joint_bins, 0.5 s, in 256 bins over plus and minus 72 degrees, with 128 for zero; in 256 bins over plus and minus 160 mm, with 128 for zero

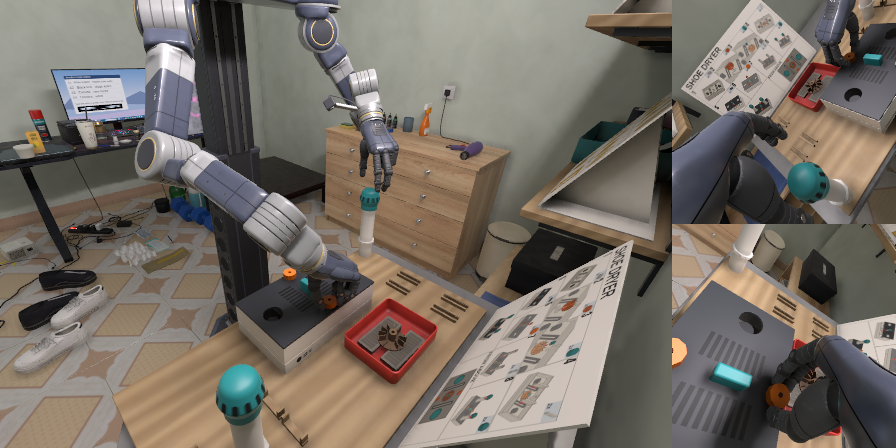R joints 31 42 -45 49 65 -77 -85, 542 -190 101, 0 -1 -100, 17 98 -1, 21, tips 15 27 124, 24 63 125, 7 63 126, -10 40 61, -21 40 55. L joints 60 36 -94 120 23 -78 25, 410 89 240, 0 0 -100, -91 42 0, 88, tips 15 4 125, 24 -98 126, 7 -98 125, -10 -40 66, -21 -39 59. Torso joints 763. Base. Camera 864 -536 529, -59 65 -48, 73 69 4

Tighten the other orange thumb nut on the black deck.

135 91 133 175 57 161 241 16 128 129 128 128 127 128 128 127 128 128 129 125 128 129 126 128 128 128 128 128 128 128 233 128 128 128 128 128 128 128 128 128 128 128 128 128 128 128 128 128 128 128
